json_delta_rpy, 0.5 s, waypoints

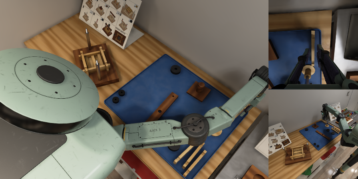R 831 -318 79, 0 -1 -100, -8 -100 1, 23. Base. Camera 54 -348 1046, 42 39 -82, 70 -71 2

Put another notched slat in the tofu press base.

{"arm": {"position": {"x": -1.2, "y": 1.1, "z": -42.9}, "rotation": {"roll": 0.0, "pitch": -0.1, "yaw": 0.0}}, "base": {"forward": -0.2, "left": 0.0, "turn_left": 0.0}}
